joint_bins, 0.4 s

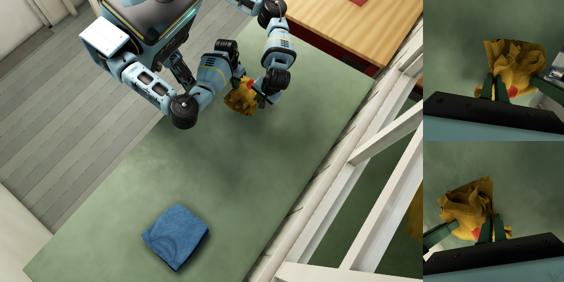R joints 107 8 -93 112 68 -92 15, 395 40 115, 26 1 -97, -97 1 -26, 6. L joints 104 12 -83 71 -87 100 -30, 510 44 113, -28 1 -96, -96 1 28, 7. Torso joints 432. Base. Camera 750 -549 1180, -24 28 -93, 80 61 -3

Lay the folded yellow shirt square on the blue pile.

138 127 141 130 142 119 127 15 138 129 134 131 136 138 132 9 128 128 128 128
